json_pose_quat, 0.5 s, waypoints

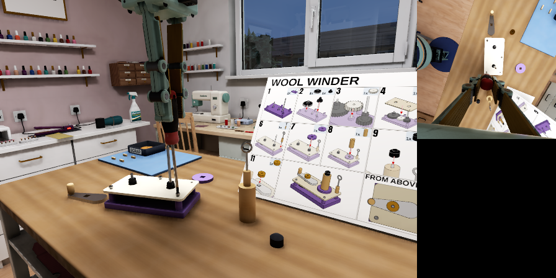R 606 17 221, 0 0 -100, 100 8 0, 31. Base. Camera 208 -296 270, 84 49 -22, 50 -87 -4
{"arm": {"position": [0.606, 0.017, 0.221], "rotation": [0.000, 0.677, 0.736, -0.001], "gripper": 0.031}, "base": [0.000, 0.000, 0.000]}

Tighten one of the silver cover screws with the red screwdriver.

{"arm": {"position": [0.608, 0.017, 0.219], "rotation": [-0.002, 0.918, 0.396, 0.002], "gripper": 0.000}}
